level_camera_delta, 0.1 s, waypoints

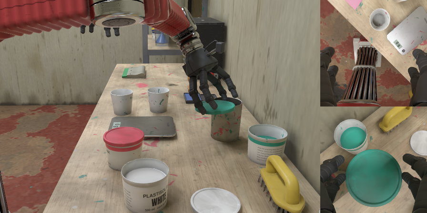R 158 272 802, 44 82 -36, -63 0 -78, 98, tips 18 -57 146, 18 57 146, -18 59 146, -18 -60 146. L -212 119 1116, 0 100 0, 73 0 -69, 126, tips 18 74 147, 18 -74 147, -18 -74 147, -18 74 147. Camera 436, 0 34 94, 100 0 0

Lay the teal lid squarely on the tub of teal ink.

R513499498500490500501t500500500i500500500m500486502r500514502 L500500500500500500500
